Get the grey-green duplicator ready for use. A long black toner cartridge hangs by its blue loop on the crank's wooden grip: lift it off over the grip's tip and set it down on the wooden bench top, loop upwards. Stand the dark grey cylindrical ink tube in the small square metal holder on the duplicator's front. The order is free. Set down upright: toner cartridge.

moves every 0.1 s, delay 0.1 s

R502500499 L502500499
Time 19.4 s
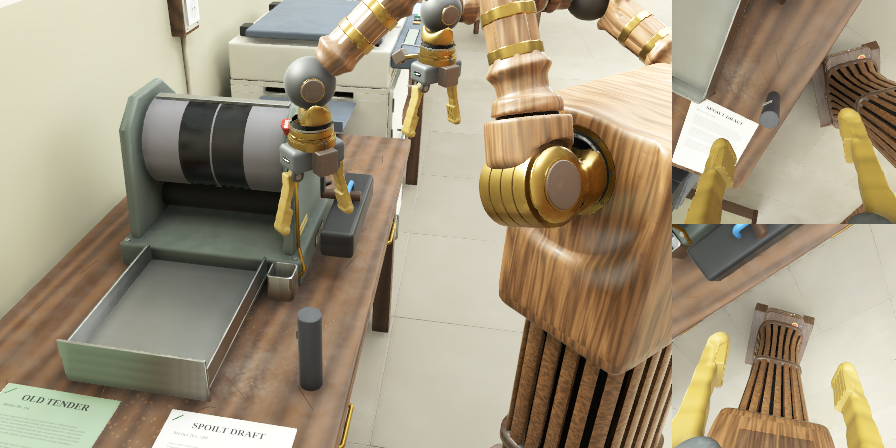C531 R545621537500600500583500555100e621561552 L491629464501600499583499555100e551525464

R498502500501498501500
R494506502501495502500
R487513505503491504500
R480520509504487507500
R474526512506484509500
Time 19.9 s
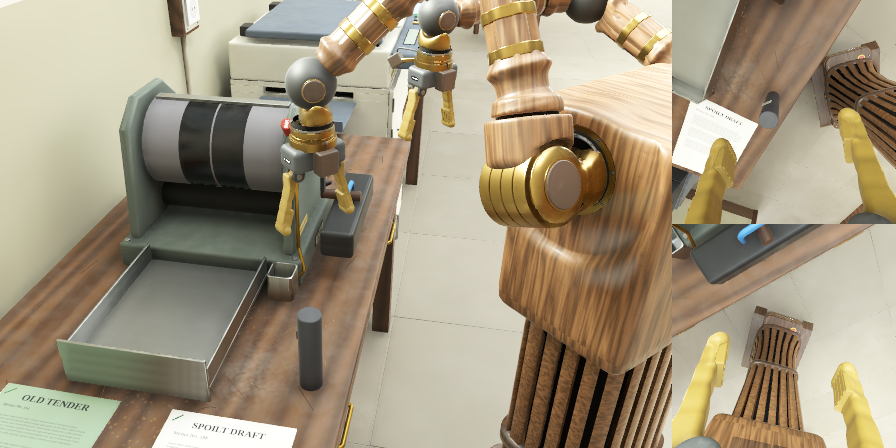C531 R542624539497600502579501561100e619562552 L491629464501600499583499555100e551525464

R472528513506482509500
R471528513506481509500
R471528513506481510500
R471529513507481510500
R471529514507481510500
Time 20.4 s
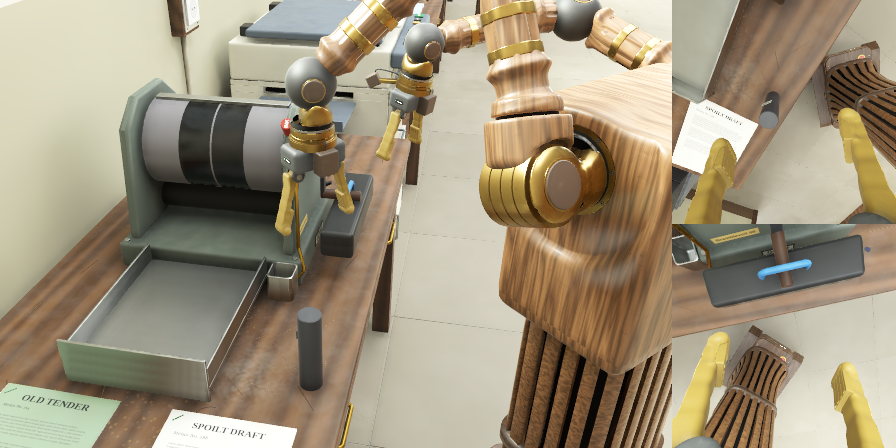C531 R530636545483598508560504580100e615570553 L491629464501600499583499555100e551525464

R471528513507481510500
R471528513506481510500
R472528512506481510500
R473527512506482510500
R477523510506484509500
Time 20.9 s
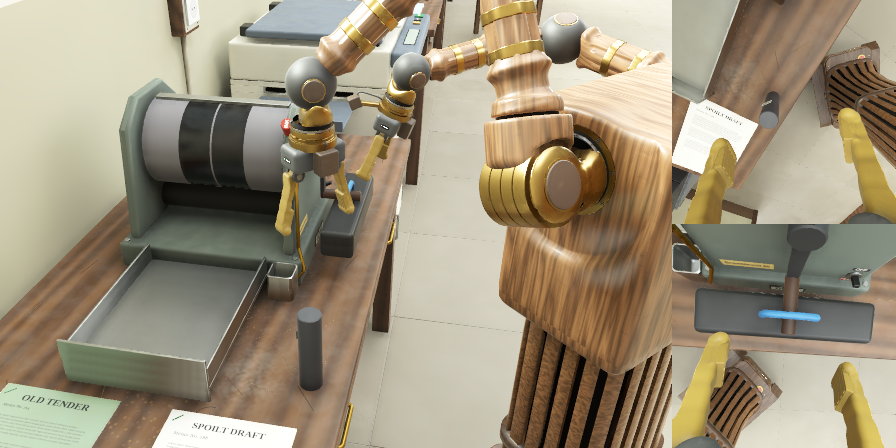C531 R516649552467594509534503594100e611581553 L491629464501600499583499555100e551525464

R483517507504488507500
R490510504503493504500
hold
R500501499501499501500
R502499498
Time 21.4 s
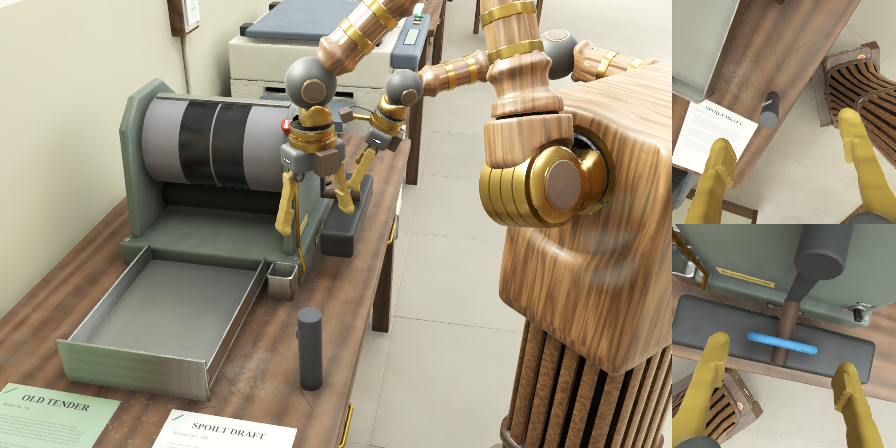C531 R510655555459591509520500598100e608589552 L491629464501600499583499555100e551525464

hold
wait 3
R502498498
R502497497
hold
hold
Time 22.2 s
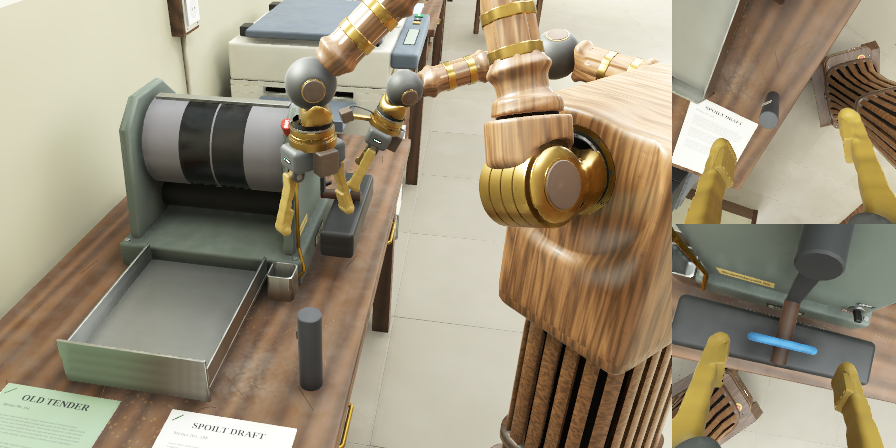C531 R510655555459591509520500598100e608589553 L491629464501600499583499555100e551525464

hold
R502500498
R500505499
R497511499
R494517500
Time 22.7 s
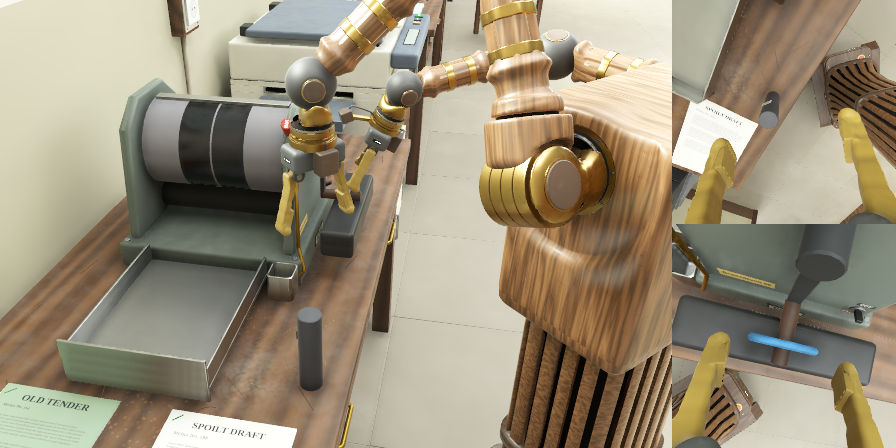C531 R509657555459591508520500598100e608590552 L491629464501600499583499555100e551525464

R492521501500499501500
R492521500
R494518500
R495514499
R497511499
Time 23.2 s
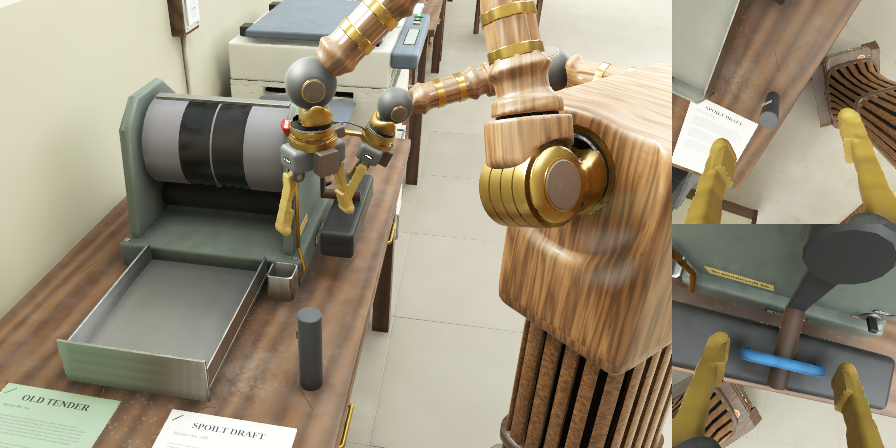C531 R505665556459591508519500598100e604596549 L491629464501600499583499555100e551525464

R499506498
hold
hold
R503498498500500500470
hold
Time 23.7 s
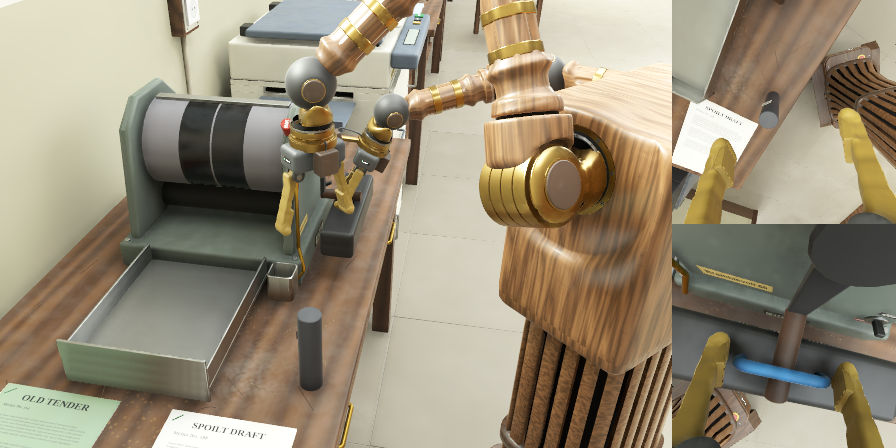C531 R504668556458591508519500598100e603599547 L491629464501600499583499555100e551525464

hold
hold
hold
hold
hold
hold
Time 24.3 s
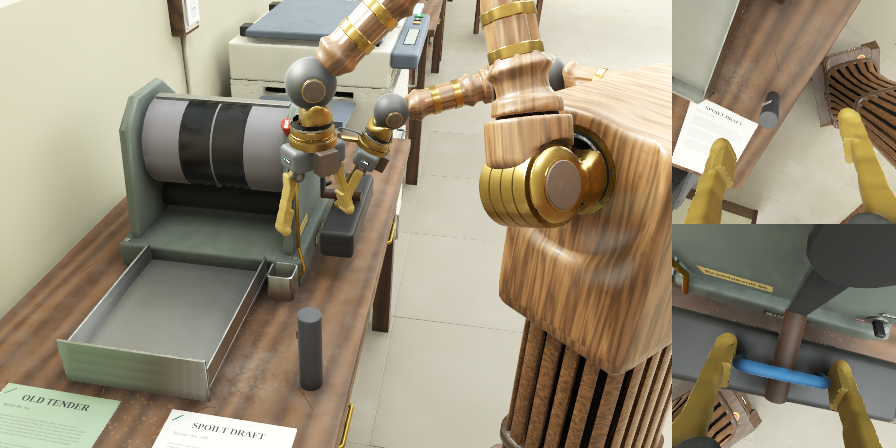C531 R504668556459591507519501598089e602599547 L491629464501600499583499555100e551525464

R509497496
R516496495
R525496494
R530497493
R532501493
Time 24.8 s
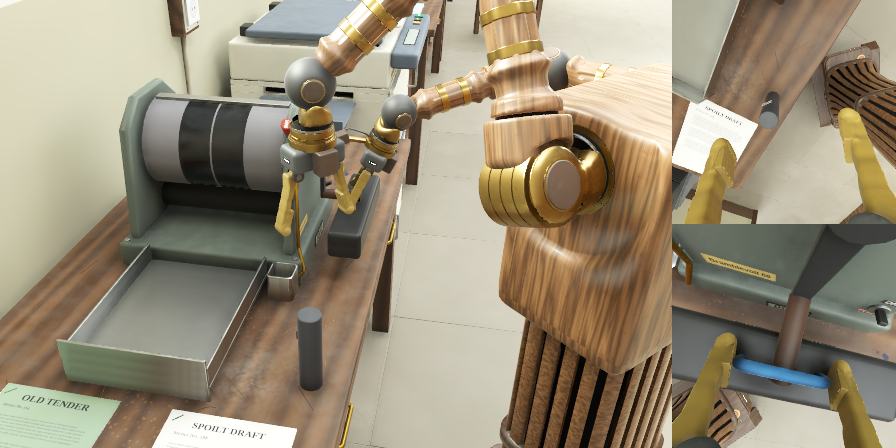C531 R509667555458591508519501598089e606597550 L491629464502600499583499555100e551525464

R530508493
R521519495
R510527496
R496527498
R485521501
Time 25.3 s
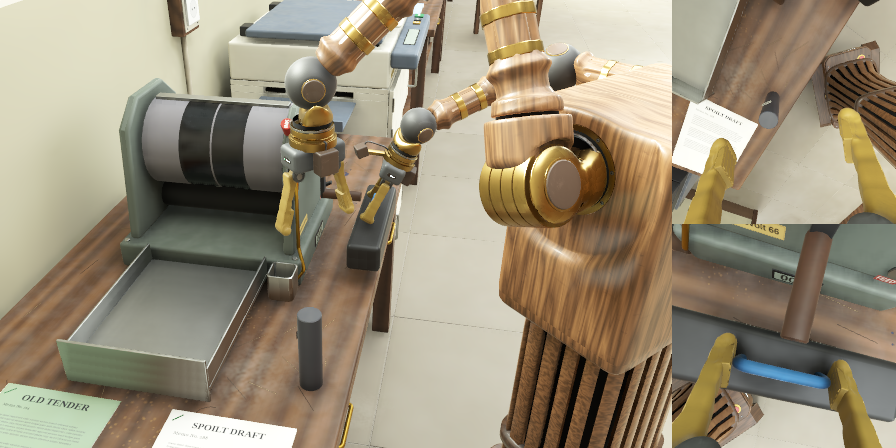C531 R517677554458591507519501598089e612598556 L491629464501600499583499555100e551525464

R479513502
R479509502
R486507500
R495506499
R501502498
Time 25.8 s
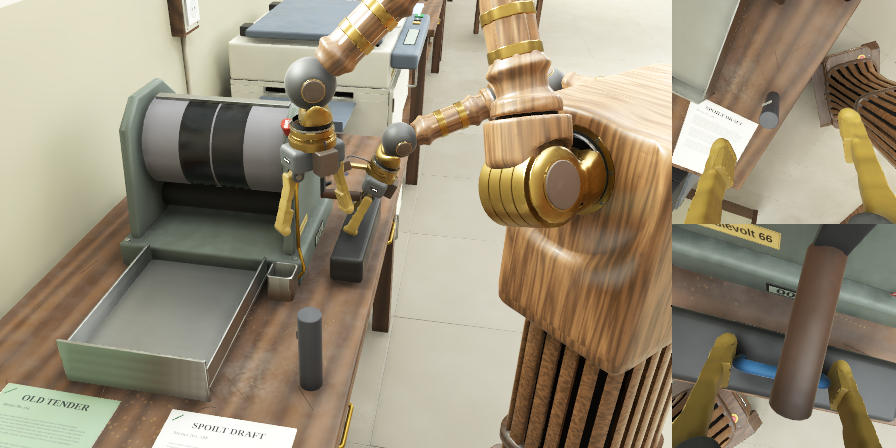C531 R508683555459591508519500598089e604606548 L491629464501600499583499555100e551525464

hold
hold
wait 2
R503499497499500500511
hold
hold
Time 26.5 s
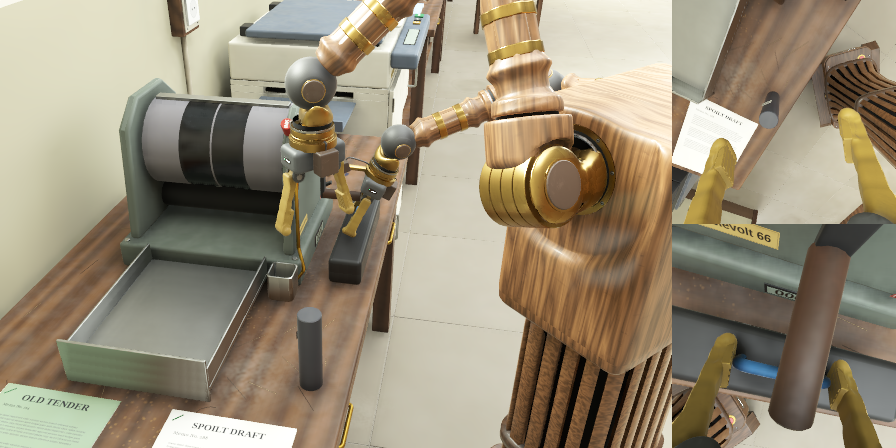C531 R508683555459591509519499598089e604606548 L491629464501600499583499555100e551525464

hold
R504497497 L500500498
R508493497 L500505495501500501500
R513488496 L499513492502500502500
R520481495 L499524486504500503500
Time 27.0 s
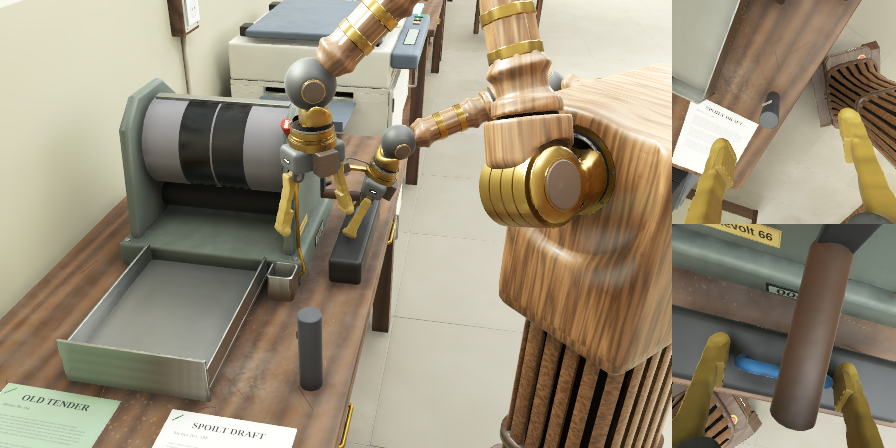C531 R509683555459591508519500598100e605605549 L491630464501600499584500555100e549525463

R526476494 L498533481506500504500
R533471492 L497542476507500505500
R538469491 L496547474507500506500
R538470491 L496545475507499506500
R535474492 L497540477506499505500
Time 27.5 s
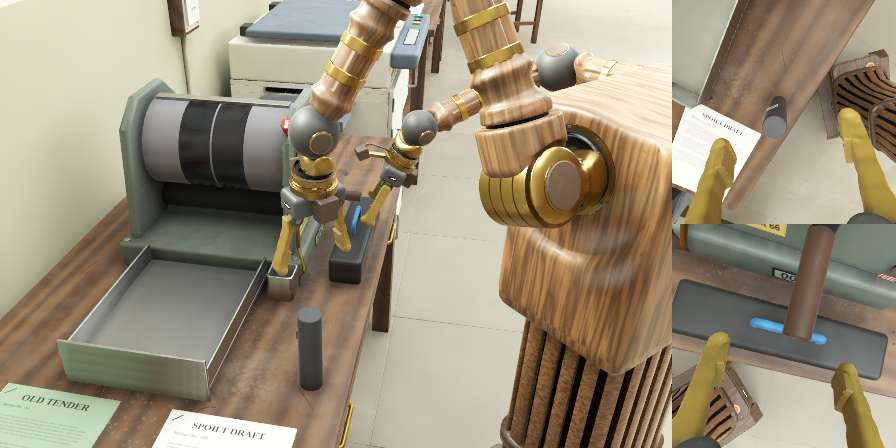C531 R521672552458590508519500598100e617592560 L489647456495599509584499555100e528526445

R527480493 L497529482505499504500
R519486495 L499520486503500503500
R511492497 L499510492
R506496498
hold
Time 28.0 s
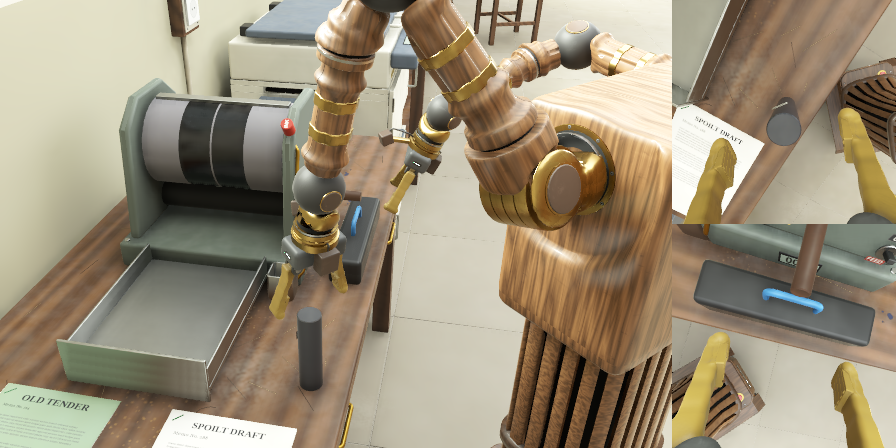C531 R530665551458591508519500598100e622587563 L488658450491598515583500555100e516531429

hold
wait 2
L501499497
L501499496
hold
L501498496
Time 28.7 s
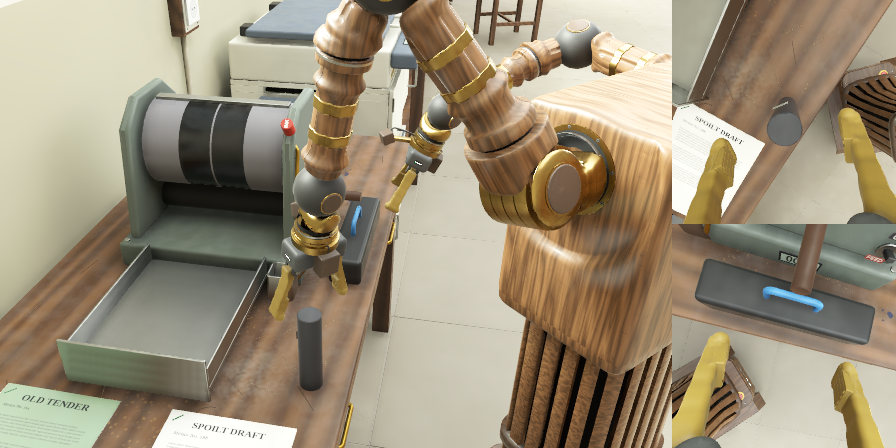C531 R530665551459591508519500598100e622587563 L488658450491598514583500555100e516531429

hold
L501499497
hold
hold
L500505498500500500494
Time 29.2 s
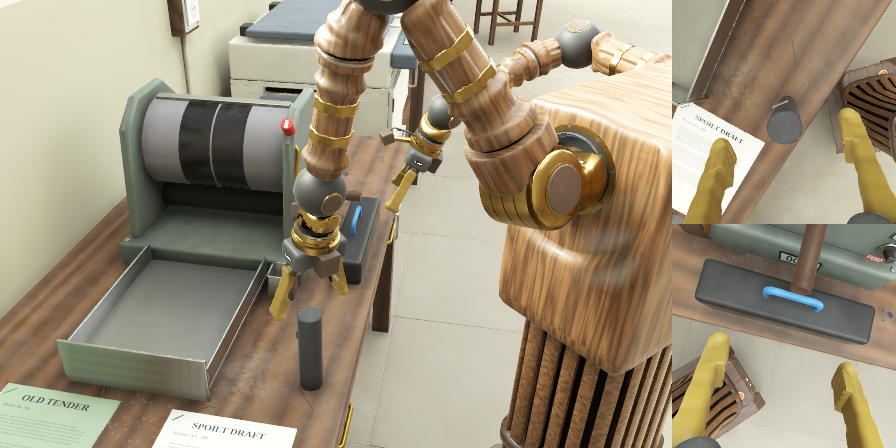C531 R530665551459591508519500598100e622587563 L488658450491598515583500555100e516531428

L500513498500500500483
L499523498
L498529498500500501483
L499530498
L500527498500499501487
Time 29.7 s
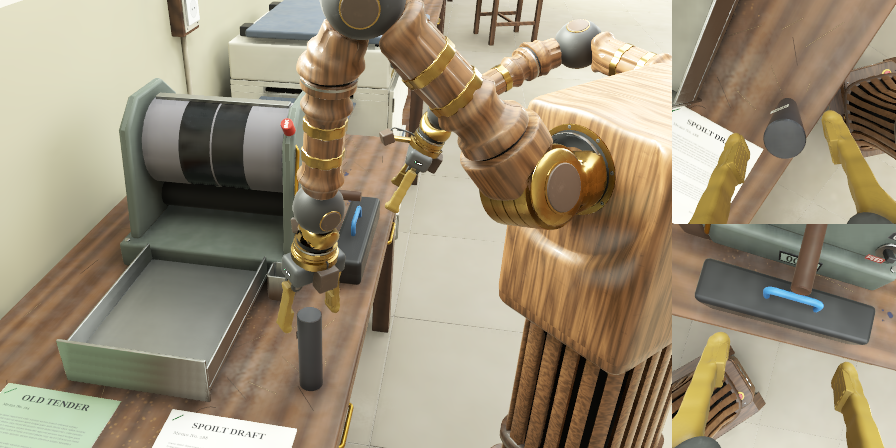C531 R530665551459591508519500598100e622587563 L488667450491599514584500555070e507539424

L500521498
L500516497
L500509497
L501504497500500500500
hold
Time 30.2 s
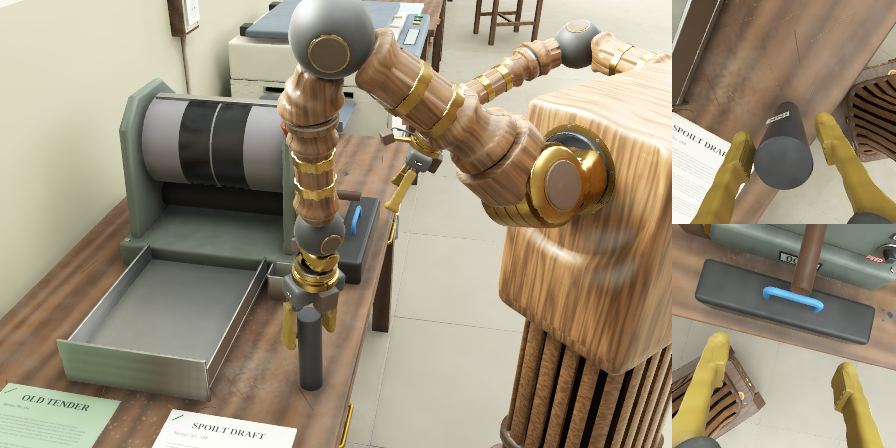C531 R530665551459591508519500598100e622587563 L488674450490598514583500556060e501546420

L500499497500500500460
L500498497
hold
hold
hold
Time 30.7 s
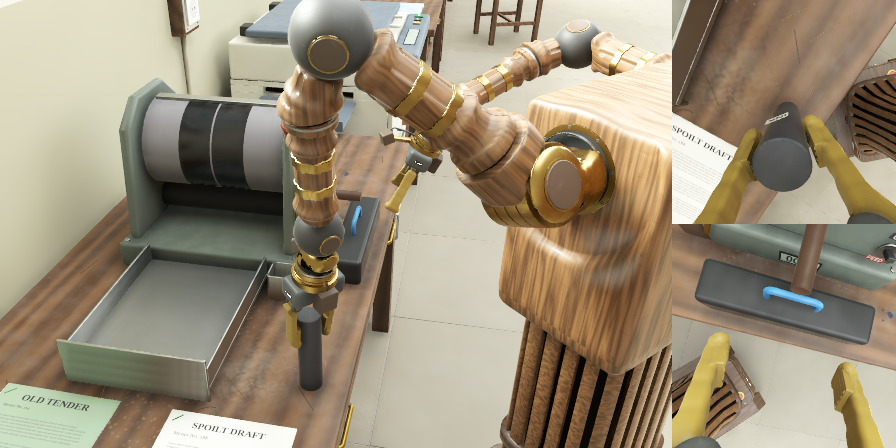C531 R530665551459591508519500598100e622587563 L488674450491599514583500555039e501546421

hold
hold
hold
L501491498
L500483499500501500500
L499471505500503500500
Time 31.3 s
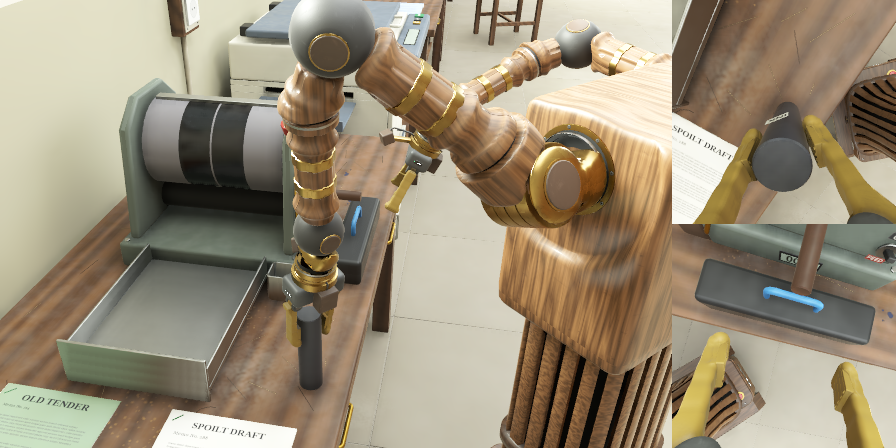C531 R530665551459591508519500598100e622587563 L488673450491599514583500555038e501546421

L497462513500505501500
L494457524500507501500
L491458534500509501500e539476575
L488467543500509500500
L487478551500509500500
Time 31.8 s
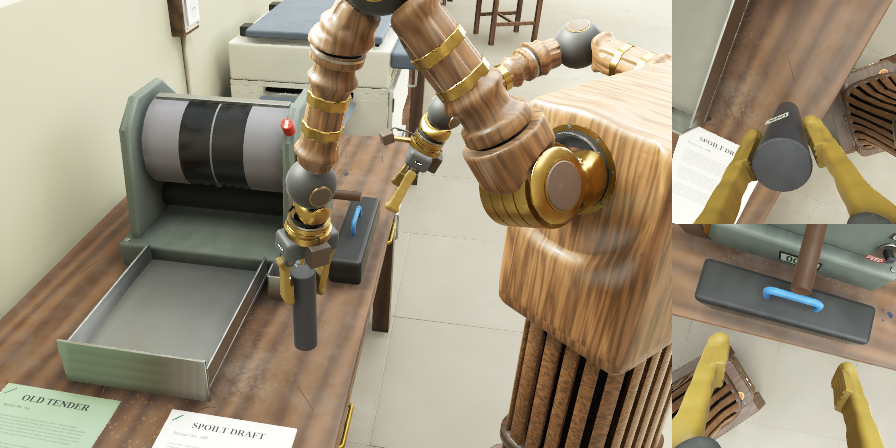C531 R530665551459591508519500598100e622587563 L484656462492599515589500546038e518531441

L486489556500509500500
L486496558500508500500
L485500558501508500500
L485501558501508501500
L484501558501508501500e502533552
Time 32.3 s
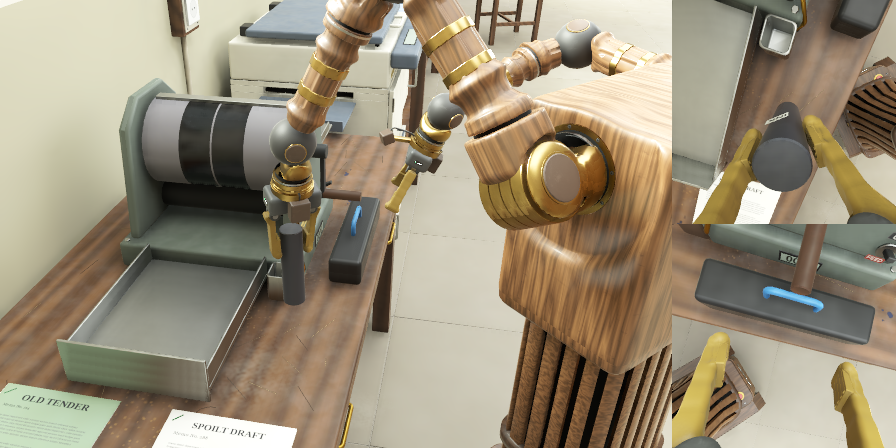C531 R530665551459591508519500598100e622587563 L479654485494599515593500535038e523534460

L485501557501508501500e502535550
L486501552501507501500e501536545
L488500545501506501500
L490499533501504501500
L493498522501503501500
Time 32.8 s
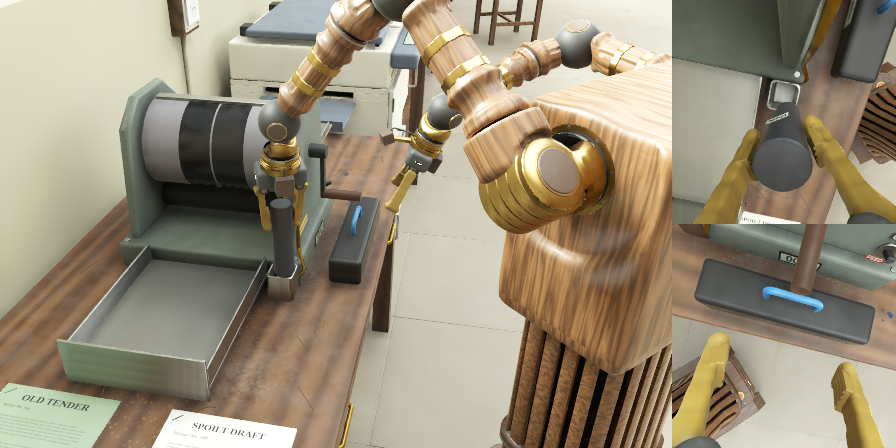C531 R530665551459591508519500598100e622587563 L473655509496599516597500525038e526544476

hold
L499498503
hold
hold
hold
L500504498
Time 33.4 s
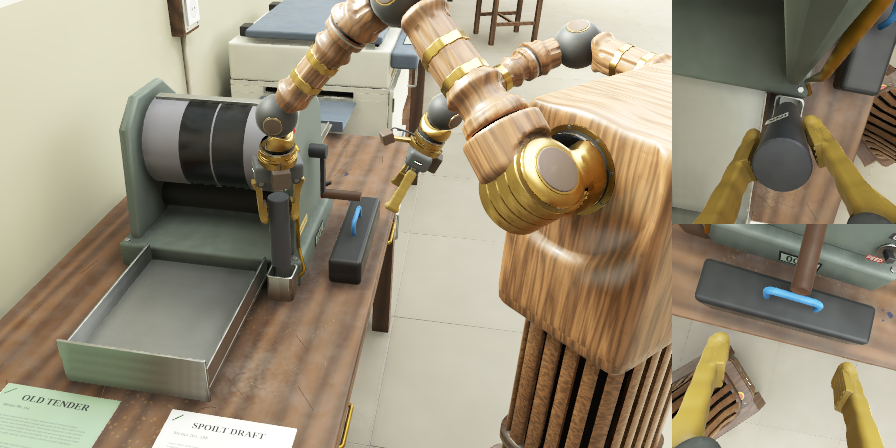C531 R530665551459591508519500598100e622587563 L472655513496598517597500523038e526546479

L501510497
L501515497
L501517498
L501523498
L501528498
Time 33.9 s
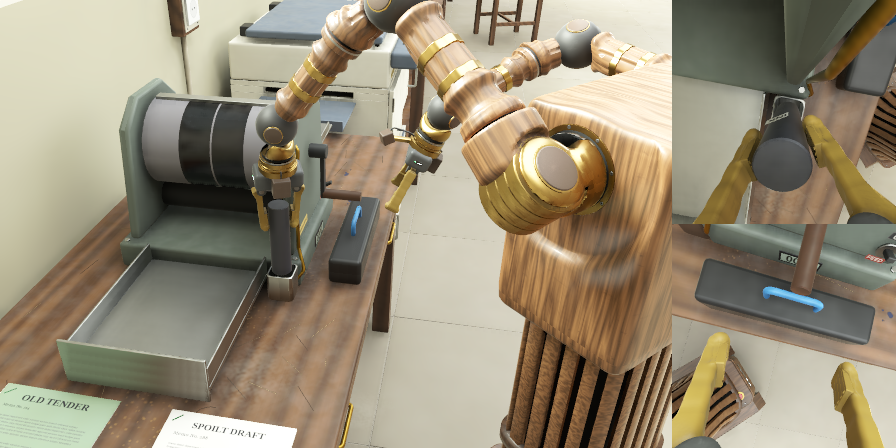C531 R530665551459591508519500598100e622587563 L472660513496598517597500523038e523549479

L501529498
L501526498
L501519498
L501513498
L501506497
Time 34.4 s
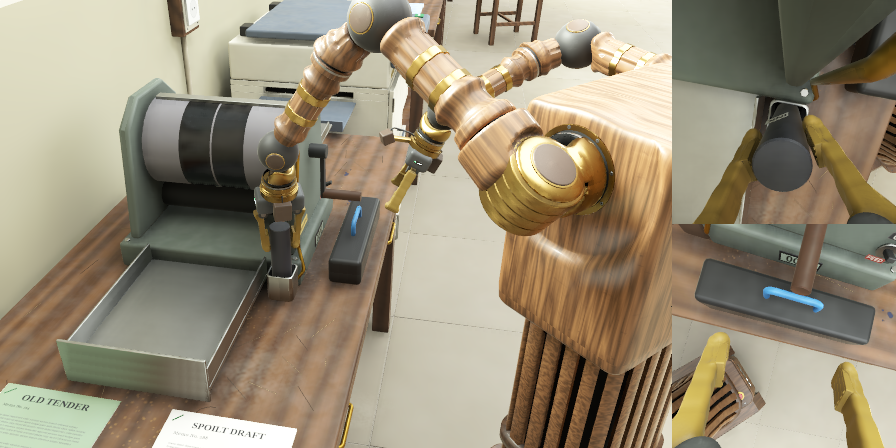C531 R530665551459591508519500598100e623587563 L472672513496598517597500523038e517556480

L501502497
hold
hold
L501502497500500500524
hold
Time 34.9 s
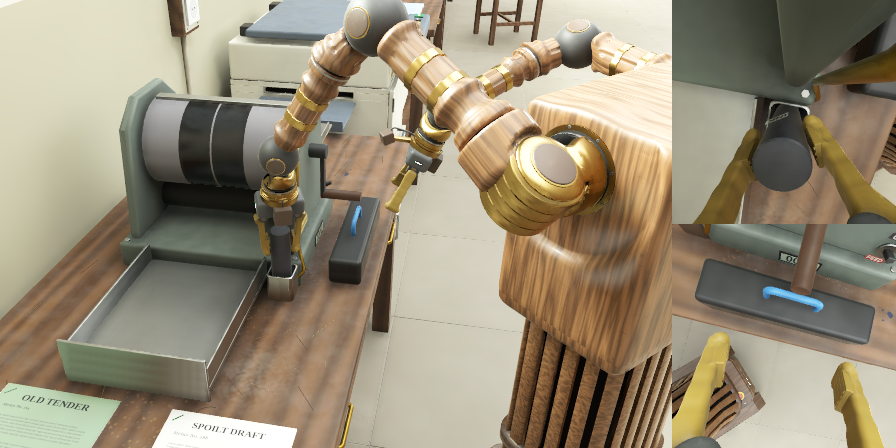C531 R530665551459591508519500598100e622587563 L472673513496598517597500523038e517557480

hold
hold
hold
hold
L501495498500499500508
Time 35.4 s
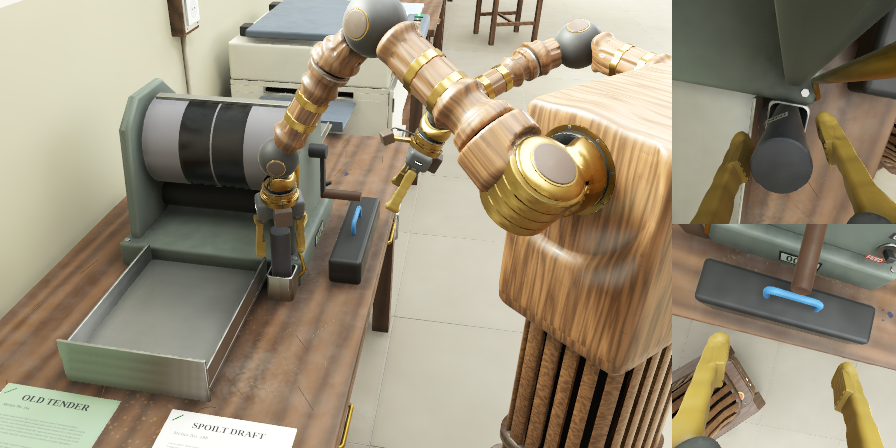C531 R530665551459591508519500598100e622587563 L472674513496598517597500523062e516557480

L501488497
L502477493500500500519e510499509
L503466488
L506459479500500500515
L510459467
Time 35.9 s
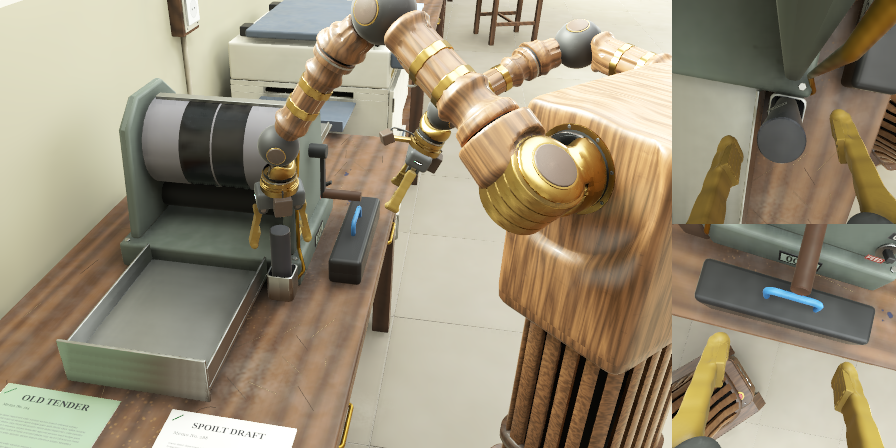C531 R530665551459591508519500598100e622587563 L472666511496598517597500523090e519552479

L512463460500500500503
L512469458
L510476464
L508483473
L505489483
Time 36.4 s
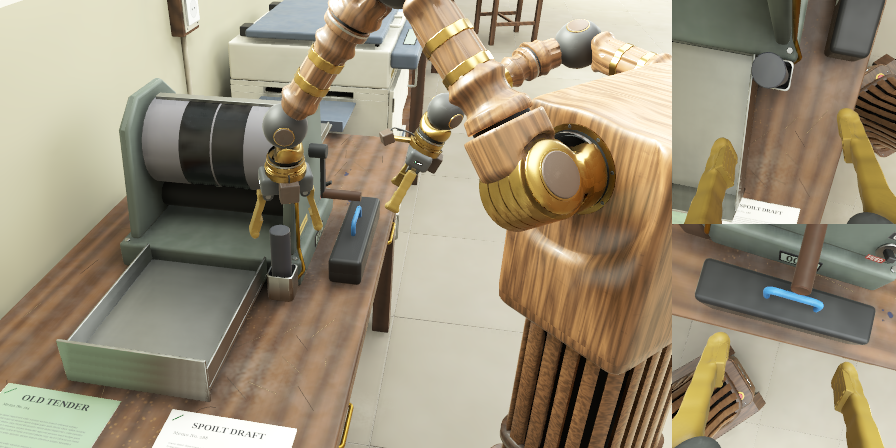C531 R530665551459591508519500598100e622587563 L477652496495598517597500523098e524537467

hold
L501498495
hold
hold
hold
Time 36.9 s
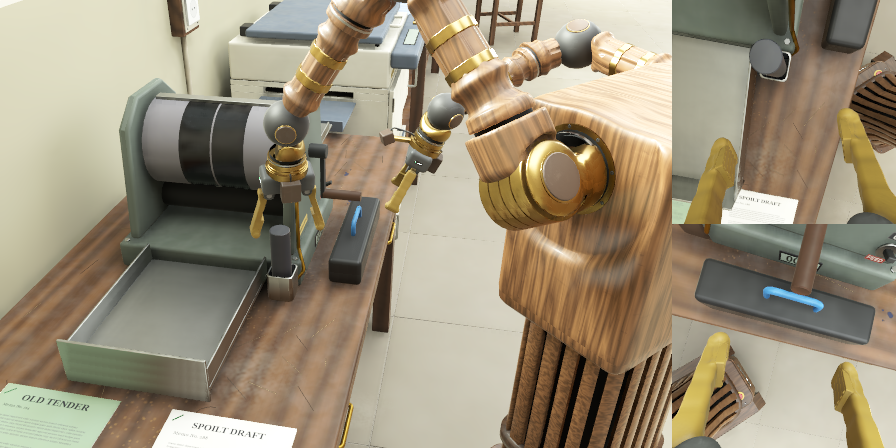C531 R530665551459591508519500598100e622587563 L477650493496598517597500523098e526535464

hold
hold
hold
hold
hold
